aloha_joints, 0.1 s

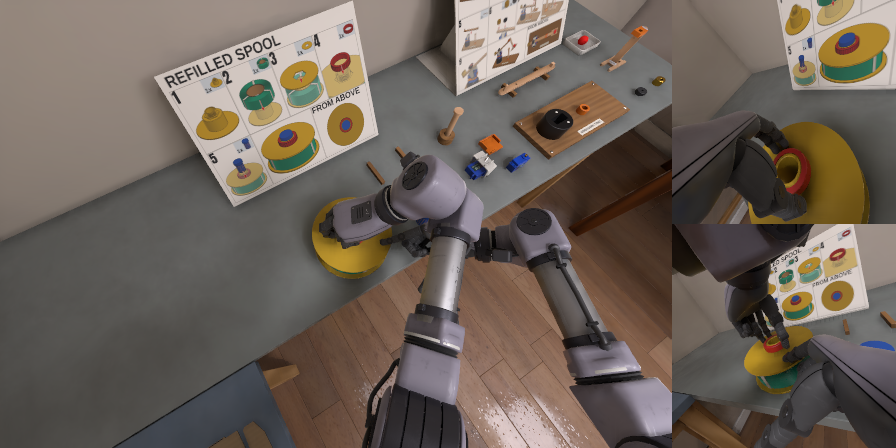R joints 48 -19 34 52 -74 -19, 556 141 57, -58 61 -54, 74 67 -3, 73, tips 15 -12 123, 26 107 124, 5 43 74, -11 40 66, -27 38 60. L joints 44 -12 48 -45 -103 102, 606 257 76, 0 0 -100, 16 -99 0, 67, tips 14 -5 124, 24 -88 125, 5 -88 125, -11 -40 66, -27 -38 59. Torso joints 545. Base. Camera 369 246 646, 39 7 -92, 16 -99 -1
[0.770, -0.215, 0.845, -0.783, -1.797, 1.786, 0.70, 0.014, -0.005, 0.124, 0.024, -0.088, 0.125, 0.005, -0.088, 0.125, -0.011, -0.040, 0.066, -0.027, -0.038, 0.059, 0.839, -0.324, 0.588, 0.907, -1.294, -0.337, 0.76, 0.015, -0.012, 0.123, 0.026, 0.107, 0.124, 0.005, 0.043, 0.074, -0.011, 0.040, 0.066, -0.027, 0.038, 0.060, 0.545, 0.000, 0.000, 0.000]

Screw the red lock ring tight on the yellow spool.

[0.959, -0.186, 0.522, -0.610, -1.906, 2.217, 0.59, 0.015, -0.013, 0.124, 0.024, -0.081, 0.125, 0.005, -0.081, 0.125, -0.011, -0.040, 0.066, -0.027, -0.038, 0.059, 0.839, -0.329, 0.578, 0.869, -1.293, -0.303, 0.76, 0.015, -0.012, 0.123, 0.026, 0.111, 0.122, 0.005, 0.043, 0.074, -0.011, 0.040, 0.066, -0.027, 0.037, 0.059, 0.544, 0.000, 0.000, 0.000]
